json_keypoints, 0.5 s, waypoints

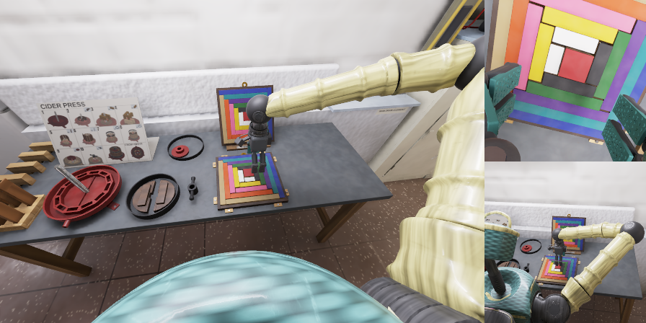R 597 -128 838, 1 1 -100, 100 -1 1, 97. Base. Camera 129 -11 1347, 68 -9 -73, -13 -99 0
{"arm": {"points": [596.6, -128.2, 957.6, 538.9, -127.0, 837.3, 655.8, -128.1, 838.0]}, "base": [0.0, 0.0, 0.000]}

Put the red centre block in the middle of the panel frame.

{"arm": {"points": [559.8, -224.6, 1022.0, 493.9, -223.6, 902.0, 625.9, -224.8, 902.0]}}
